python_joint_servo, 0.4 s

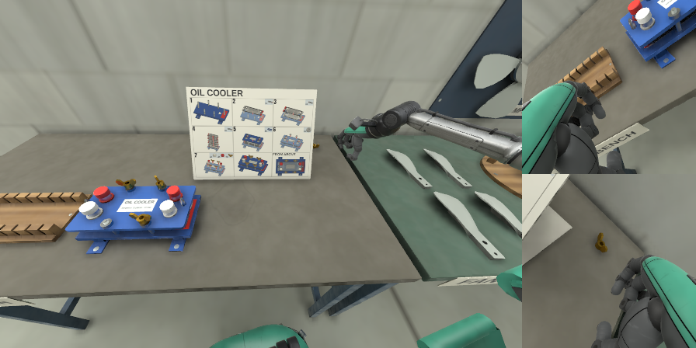R joints 85 81 -82 92 76 -50 20, 555 -463 926, 0 0 -100, 100 -7 0, 22, tips 17 21 107, 17 72 107, 6 44 74, -10 40 66, -22 39 59. L joints -22 38 65 131 76 -96 -15, 301 463 979, 0 0 -100, -99 17 0, 27, tips 16 -18 107, 16 -76 108, 7 -43 74, -10 -40 66, -22 -39 60. Torso joints 241. Base. Head -15 36. Camera 140 -23 1297, 70 -21 -68, -26 -97 3
right.servo_j([1.484, 1.407, -1.432, 1.601, 1.330, -0.876, 0.348])
right.gripper.move(0.022)
right.move_thumb(0.017, 0.021, 0.107)
right.move_index(0.017, 0.072, 0.107)
right.move_middle(0.006, 0.044, 0.074)
right.move_ring(-0.010, 0.040, 0.066)
right.move_little(-0.022, 0.039, 0.059)
left.servo_j([-0.382, 0.669, 1.136, 2.278, 1.322, -1.673, -0.265])
left.gripper.move(0.027)
left.move_thumb(0.016, -0.018, 0.107)
left.move_index(0.016, -0.076, 0.108)
left.move_middle(0.007, -0.043, 0.074)
left.move_ring(-0.010, -0.040, 0.066)
left.move_little(-0.022, -0.039, 0.060)
torso.move(0.241)
base.move(0.000, 0.000, 0.000)
head.move(-0.263, 0.629)

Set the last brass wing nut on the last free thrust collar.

right.servo_j([1.552, 1.331, -1.530, 1.383, 1.448, -0.817, 0.187])
right.move_thumb(0.016, 0.021, 0.107)
right.move_ring(-0.010, 0.040, 0.065)
right.move_little(-0.021, 0.039, 0.060)
left.servo_j([-0.382, 0.669, 1.137, 2.278, 1.323, -1.674, -0.265])
left.gripper.move(0.028)
left.move_ring(-0.010, -0.040, 0.065)
